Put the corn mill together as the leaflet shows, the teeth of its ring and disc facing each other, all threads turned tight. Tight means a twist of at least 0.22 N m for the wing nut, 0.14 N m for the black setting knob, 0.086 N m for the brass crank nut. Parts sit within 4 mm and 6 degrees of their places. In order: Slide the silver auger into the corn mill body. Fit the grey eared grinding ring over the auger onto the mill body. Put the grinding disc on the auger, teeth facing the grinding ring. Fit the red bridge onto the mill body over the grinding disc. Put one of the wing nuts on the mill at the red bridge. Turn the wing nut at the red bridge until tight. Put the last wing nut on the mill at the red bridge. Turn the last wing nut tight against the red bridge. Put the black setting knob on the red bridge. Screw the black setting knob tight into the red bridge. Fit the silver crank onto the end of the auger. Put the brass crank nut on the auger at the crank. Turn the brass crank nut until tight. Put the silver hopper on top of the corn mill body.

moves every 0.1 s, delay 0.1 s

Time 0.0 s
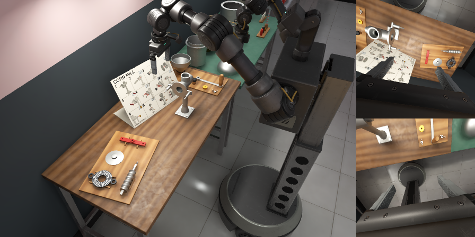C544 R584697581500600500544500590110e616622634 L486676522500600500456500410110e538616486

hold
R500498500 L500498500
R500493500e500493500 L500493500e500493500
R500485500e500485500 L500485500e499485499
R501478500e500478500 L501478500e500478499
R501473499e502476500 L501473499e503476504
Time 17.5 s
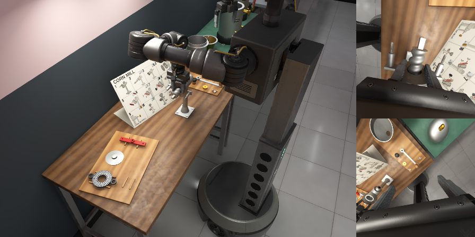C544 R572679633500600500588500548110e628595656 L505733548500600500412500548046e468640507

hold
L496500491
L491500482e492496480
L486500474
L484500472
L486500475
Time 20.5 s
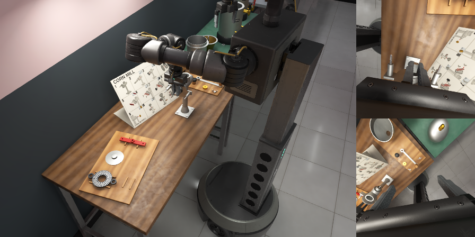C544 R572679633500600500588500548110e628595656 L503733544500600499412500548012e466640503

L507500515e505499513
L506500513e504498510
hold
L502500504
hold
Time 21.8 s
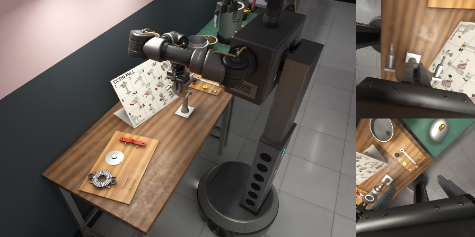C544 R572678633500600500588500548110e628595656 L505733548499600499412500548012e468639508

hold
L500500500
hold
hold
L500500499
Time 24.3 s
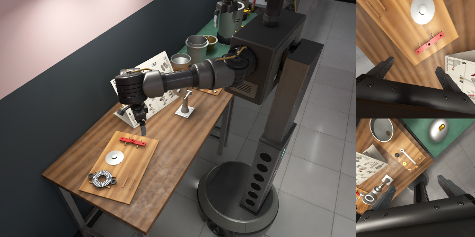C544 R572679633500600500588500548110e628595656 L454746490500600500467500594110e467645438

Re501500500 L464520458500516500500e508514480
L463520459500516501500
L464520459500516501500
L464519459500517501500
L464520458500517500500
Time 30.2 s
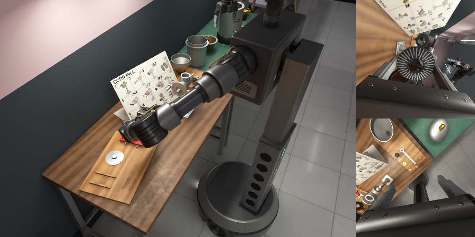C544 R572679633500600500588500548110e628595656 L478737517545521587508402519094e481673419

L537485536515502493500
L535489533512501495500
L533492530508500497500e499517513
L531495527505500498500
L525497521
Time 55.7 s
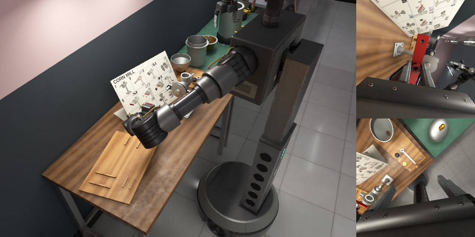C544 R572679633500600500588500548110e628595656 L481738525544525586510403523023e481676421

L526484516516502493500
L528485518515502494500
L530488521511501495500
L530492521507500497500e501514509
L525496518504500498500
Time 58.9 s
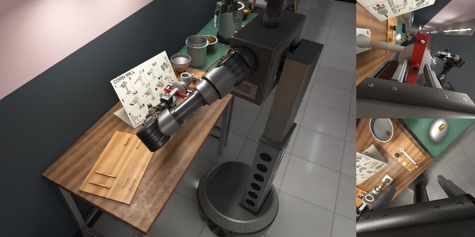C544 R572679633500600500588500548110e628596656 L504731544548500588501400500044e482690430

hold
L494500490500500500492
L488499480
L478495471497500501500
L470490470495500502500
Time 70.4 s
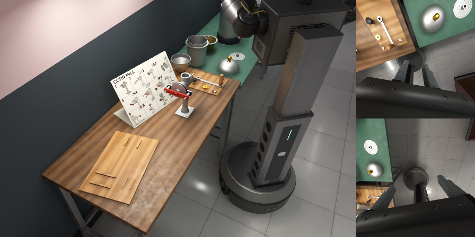C544 R699679680500600500599500483110e757595663 L600709649500600500585500553036e544615643

B500500580
B500500576
B500500571
B500500568
B500500563
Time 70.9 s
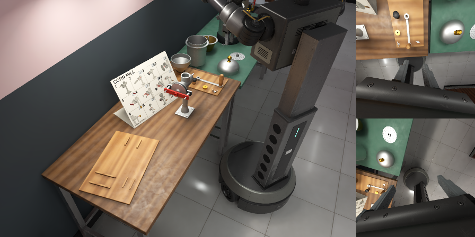C544 R666679688500600500599500510110e726595688 L578709631499600500567500574036e527615611

B500500558
B500500552
R501500500 B500500546
B500500539
B500500533
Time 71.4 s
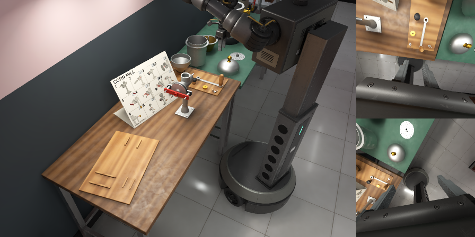C544 R642679688500600500596500529110e702595699 L567709616499600500553500585036e520615587

B500500526
L501500501 B500500518
R502500500 B500500511
hold
hold
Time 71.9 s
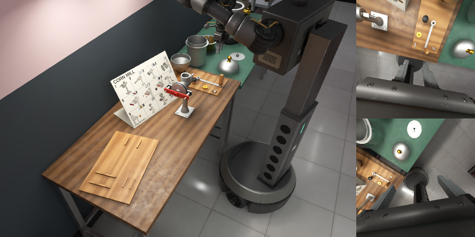C544 R635679687500600500594500534110e694596702 L564709611499600500547500588036e519616578

L501501500 B500500500
L500510500
L500522499
L500535499
L500545500
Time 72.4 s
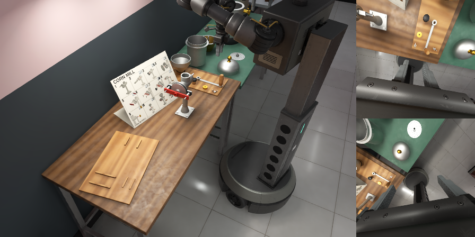C544 R635679687500600500594500534110e694596702 L565714611499600500547500588036e519619580

L500553500
L501556500500499500500e498546511
L501557499
L500557499
L500557499
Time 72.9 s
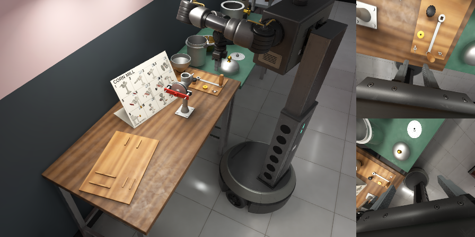C544 R635679688500600500594500534110e694595702 L565744611500600499547501589036e518645586

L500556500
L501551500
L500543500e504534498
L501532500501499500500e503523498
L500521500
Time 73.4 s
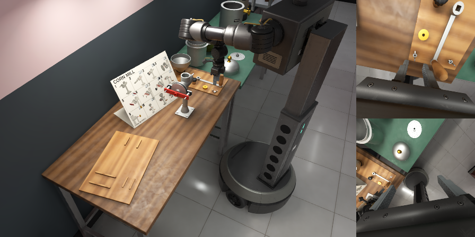C544 R635679688500600500594500534110e694596702 L565767611500600500546500589036e520665586

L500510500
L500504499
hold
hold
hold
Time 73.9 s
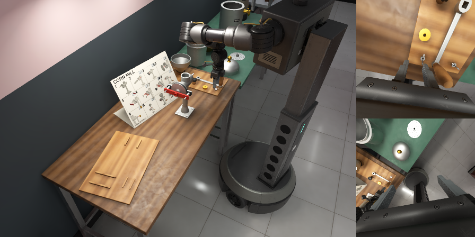C544 R635679688500600500594500534110e694596702 L565770610500600500546500589036e520667585

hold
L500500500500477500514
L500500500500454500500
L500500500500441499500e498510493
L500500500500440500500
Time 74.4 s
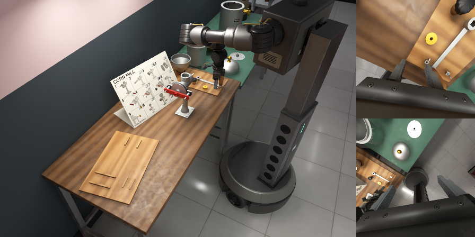C544 R635679688500600500594500534110e694596702 L565770610500600500509500600050e520669584

L500500500500440500500
L500500500500443500500
L500499503500459500500
L502499505500476500500
L504497509500485500500e504498507
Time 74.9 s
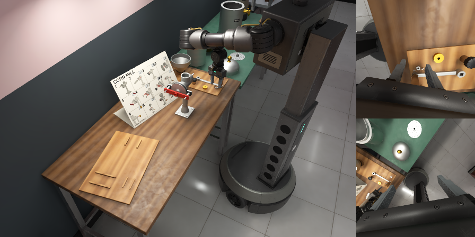C544 R635679687500600500594500534110e694596702 L565770611500600500429500571050e519674581

L505497511500484500500e506498509
L505496514500482500500e506498510
L505497514500481500500
L504497513500482500500
L503497511500484500500
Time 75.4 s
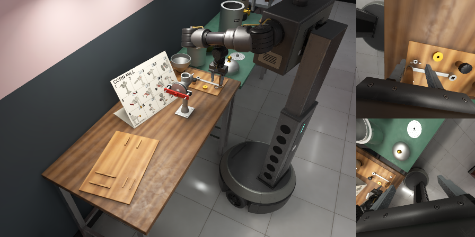C544 R635679688500600500594500534110e694596702 L567768618500600500410500544050e523674586

L503498508500488500500
L503498506500492500500
hold
hold
hold
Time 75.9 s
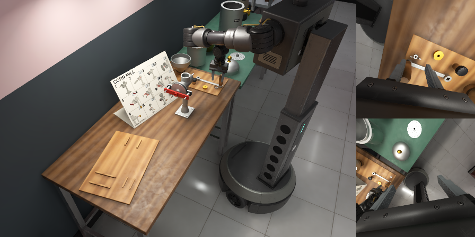C544 R635679688500600500594500534110e694596702 L568768620500600500406500533050e524674587

L499508499500501500500
L499517499500502500500
L499525499500503500500
L500526500
L500522500
L500516500
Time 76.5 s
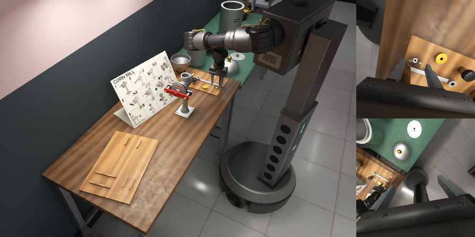C544 R635679688500600500594500534110e694596702 L568777620500600500407500536050e526681586

L500509499
hold
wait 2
L500499500500500500475
hold
hold
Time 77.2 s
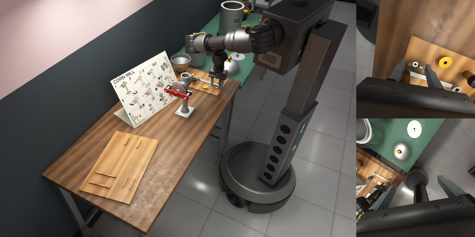C544 R635679688500600500594500534110e694596702 L568780620500600500407500536050e527683586

L500500500
hold
hold
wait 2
L500489500
L500477500e493482502
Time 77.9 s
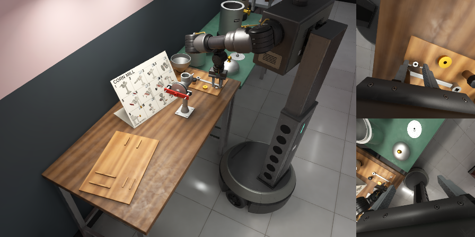C544 R635679688500600500594500534110e694596702 L568780620500600500407500536036e526682586

L499461501501500499500e490472503
L499452501e488460505
L496444505503498497500e484450501
L493441508505496495500e480451491
L489441513508493492500e475458477
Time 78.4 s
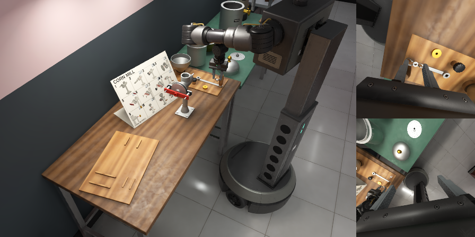C544 R635679688500600500594500534110e694596702 L567758621502600503406501534036e520663586

L485444515510491491500e473466467
L480445513512490489500e470473454
L476448507514491488500e470483443
L471456498514491487500e470493430
L466465488515492487500
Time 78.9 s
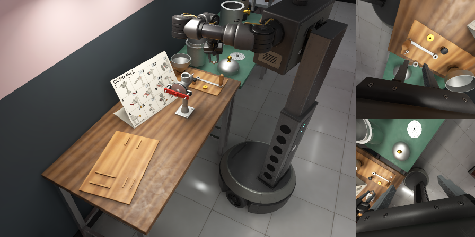C544 R635679688500600500594500534110e694596702 L558731627517596524403512521036e506651562

L461474478515493486500
L458481470515494486500
L457487465514494486500
L457490463514495487500
L457491463514495487500e513504419
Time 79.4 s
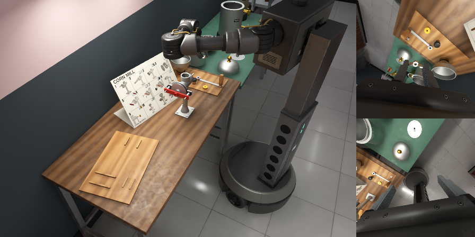C544 R635679687500600500594500534110e694596702 L539720614534581548406530515036e501655517

L456491463514495488500e517499429
L456490462514495488500
L456490462514495487500
L456490462514495487500
L456490463513496487500
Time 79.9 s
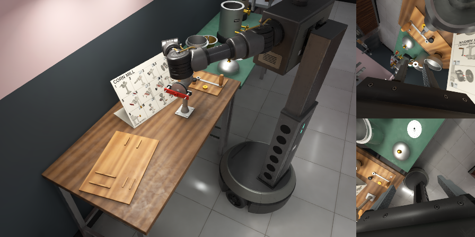C544 R635679687500600500594500534110e694596702 L517716596544558568413546517036e510655489

L456490462513496487500
L456490463514495487500
L456490462514495487500
L456490462514495487500
L457492460513495487500
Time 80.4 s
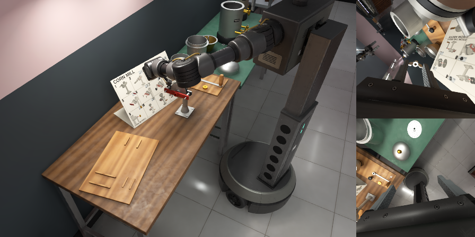C544 R635679688500600500594500534110e694596702 L495710577548530582423560523036e514658481

L460496457511496487500
L466503454508497488500
L472511451505498488500
L481519450502499488500
L489525451500500489500e501530514
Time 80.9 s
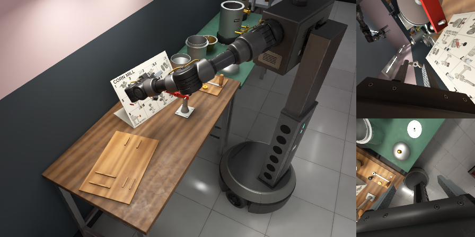C544 R635679687500600500594500534110e694596702 L477711553547509588435570528036e515669484

L500531461499500490500
L509534474499501490500
L517532491500501491500
L521529503500500493500
L520523508500500495500
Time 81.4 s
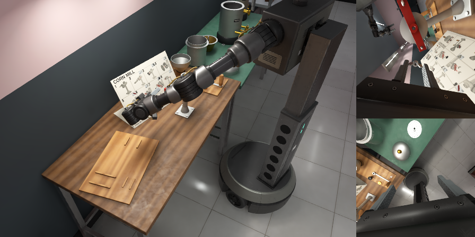C544 R635679687500600500594500534110e694596702 L479726539548502588447580528036e517681488

L515516506500500497500
L509509503
hold
hold
hold
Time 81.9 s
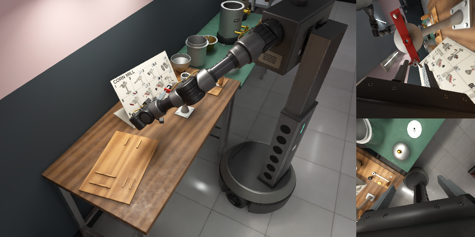C544 R635679687500600500594500534110e694596702 L484732541548500588450582528036e518683488

L500499501
L500498502
L501498503
L502498504
L503499505
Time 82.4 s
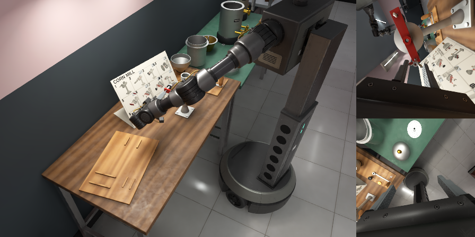C544 R635679687500600500594500534110e694596702 L485731542548500588450582528036e518683487

L503500506
L503500506
L503500506
L503499506
L503499506
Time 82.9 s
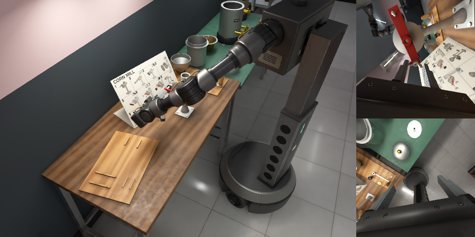C544 R635679687500600500594500534110e694596702 L486731545548500588450582528037e519682486

L502500506
L503500506
hold
L500499501
hold
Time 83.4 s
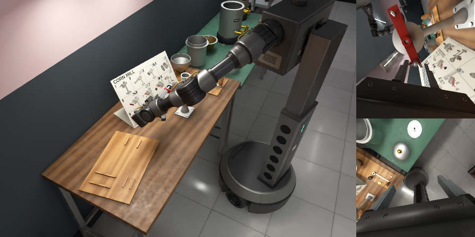C544 R635679687500600500594500534110e694596702 L487732545548500588450582528036e519682485

hold
L500500502
hold
hold
L500500503510500519500
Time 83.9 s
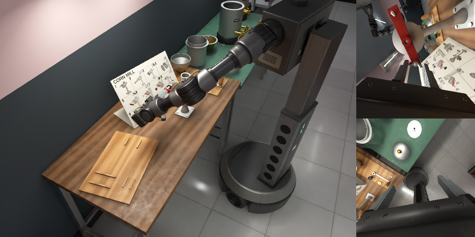C544 R635679687500600500594500534110e694596702 L487732545548500588450582528036e519682486

L500500504520500537500
L500500504526500548500
L500499504527499549500
L500499503527500550500
L500499503528500551500
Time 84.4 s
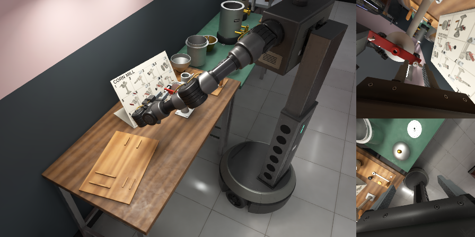C544 R635679687500600500594500534110e694596702 L487732545548500588413514548036e521685484

L500499503528500550500
L500499503528500550500
L500499503527499550500
L500499502526499548500e506519510
L500499501521500538500
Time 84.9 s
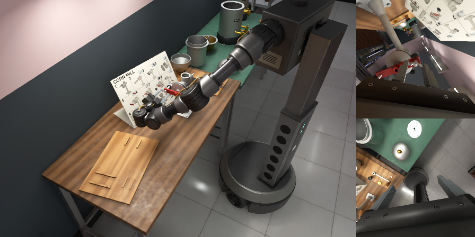C544 R635679687500600500594500534110e694596702 L486732545548500588435433536036e523691486

L499500501515500526500
L499500500508499514500
R500500500 L499500500503499506500
hold
hold
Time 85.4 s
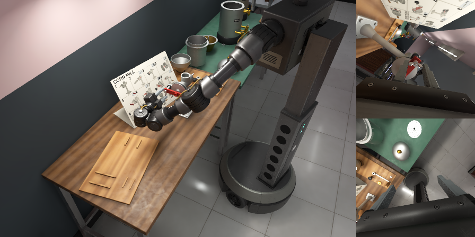C544 R635679688500600500594500534110e694596702 L486732545548500588460411522036e524696490

hold
L499500500500500500510
hold
hold
hold
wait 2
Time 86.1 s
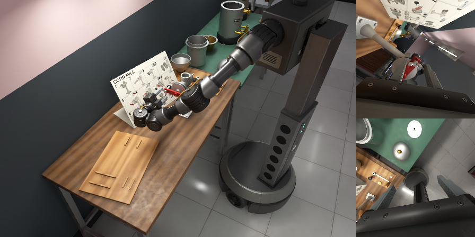C544 R635679688500600500594500534110e694596702 L486732545548500588460411522046e524696490

L501499500506500510500e500499498
L501500500516500529500e500500499
L500500500524500543500e500500499
L500500500527500550500e500500500
L500499500527500551500e500500500
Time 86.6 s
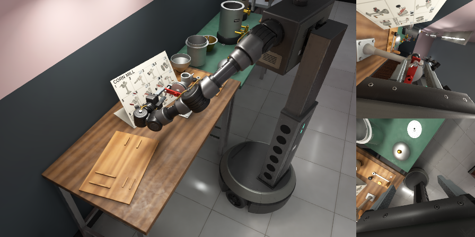C544 R635679688500600500594500534110e694596702 L486732545548500588508400496046e524696490

L500500500527500551500e500501501
L500500500528500550500e500501501
L500500500528500551500e500500500
L500500500522500541500
L501500500512500522500e500501501
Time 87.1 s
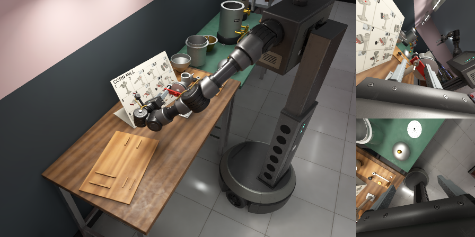C544 R635679688500600500594500534110e694596702 L486731545548500588572443461046e524696490

hold
hold
L500500500
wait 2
L500500501
L497503505e497500505
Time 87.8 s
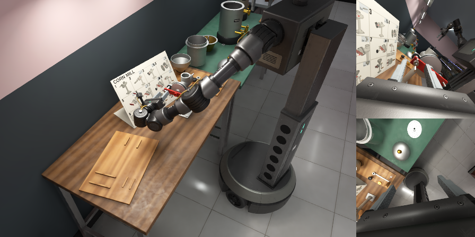C544 R635679688500600500594500534110e694596702 L486732545548500588578454457046e524696490

L494506508499500499500e495501510
L497511506497500495500e497503509
L501515501495500491500e500505507
L502517500494500489500e500507511
L498516501493500488500e497507518
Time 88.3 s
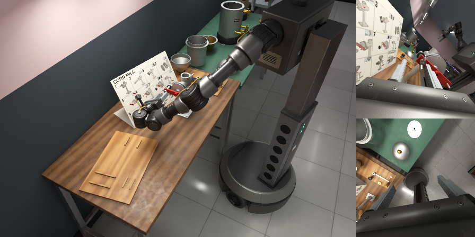C544 R635679688500600500594500534110e694596702 L485736547548500588574446459046e523697493

L493512504493500488500e494505523
L489507507493500488500
L487500508493499488500
L489496507492499487500
L491492504492500487500
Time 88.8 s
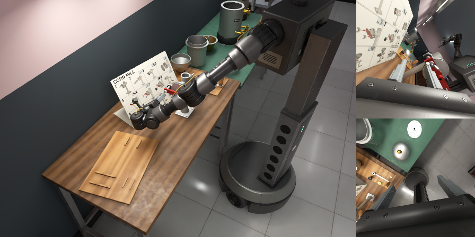C544 R635679688500600500594500534110e694596702 L481740550548500588559426468046e520699503

L494489503493500487500
L498486500493499488500
R501500500 L505487497493499488500
L511490493493500488500
L516494491494500487500
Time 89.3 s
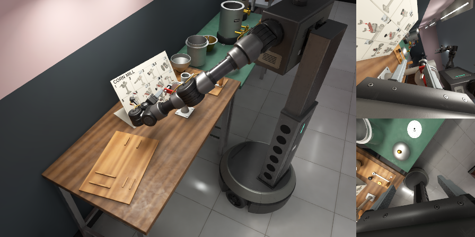C544 R635679688500600500594500534110e694596702 L482735550548501588542412478046e520692494

L517499491494500487500
R501500500 L517504490494500487500
R500500500 L517508490494501488500
L515511491493501488500
L509514495493500488500
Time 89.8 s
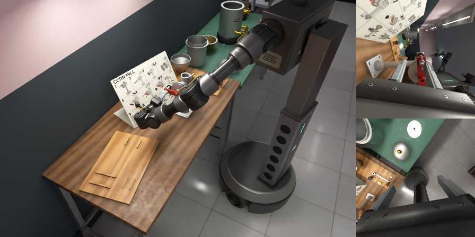C544 R635679688500600500594500534110e694596702 L489737545548500588522403488047e523689485

R501500500 L503516500493500487500
L496514503493500487500
L491509506493500488500
L489505507493500488500
R499500500 L489501506493500488500
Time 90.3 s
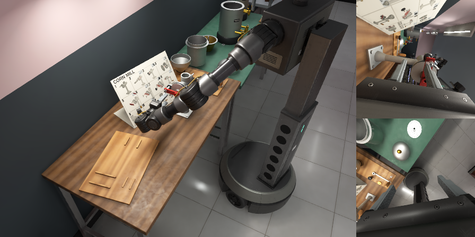C544 R636679687500600500594500534110e694596702 L488741546548500588501400499048e522693491

L488498507493499487500
L489493506493500487500
L495488504493500487500
L502484500492500488500
L508484496493500488500
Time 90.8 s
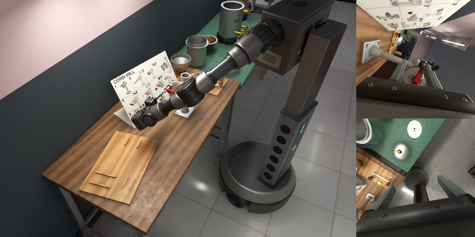C544 R635679688500600500594500534110e694596702 L485738548548500588479403511046e519689492

L512487493493500488500
L515491492493500487500
L516493491494500487500
R500500500 L518498489494500488500
L517503490494500488500
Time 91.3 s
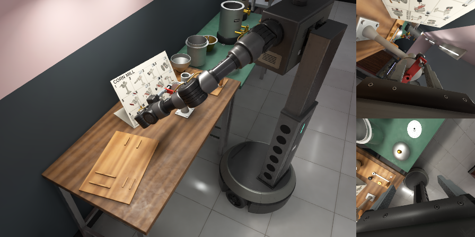C544 R635679688500600500594500534110e694596702 L490734545547500588461410521047e521683483

L512508493493500488500
L506513497493500487500
R500500500 L500514501493501487500
L496512503493501487500
L493509504493500488500
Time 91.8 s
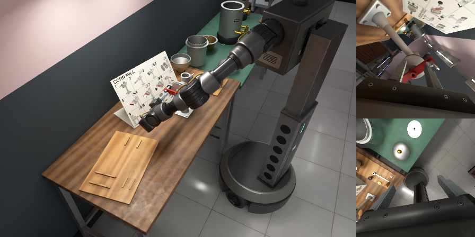C544 R635679687500600500594500534110e694596702 L494738543548499588442425531047e522684483

L491509505492500488500
L488503507493500488500
L487496507493500487500
L492488505493500487500
L496482503493499488500
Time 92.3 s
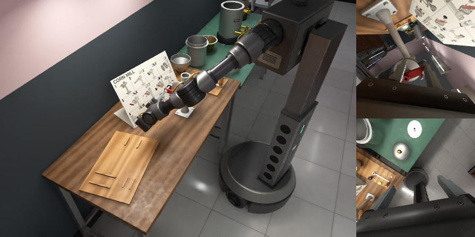C544 R635679687500600500594500534110e694596702 L490739545548500588429441539046e519686489

L501481500493499488500
L504482497493500488500
L508482495494500487500
L511483494494500488500
L514489493494500488500
